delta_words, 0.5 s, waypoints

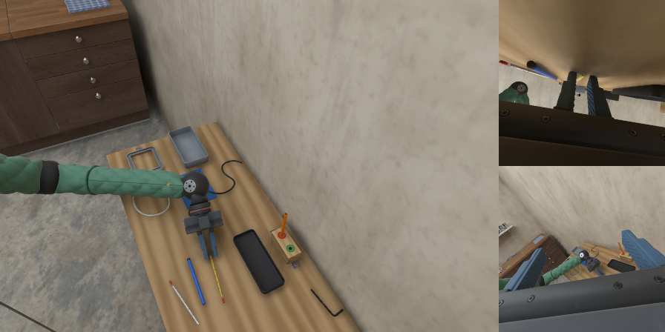R -45 403 62, 17 7 98, 94 28 -18, 110. L -84 941 500, 26 57 -78, 95 0 31, 17. Camera 956, 3 74 67, 100 -3 0

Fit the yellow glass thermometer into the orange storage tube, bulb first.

R right 0 tipaway 0 L up 6 tipaway 0 close 11
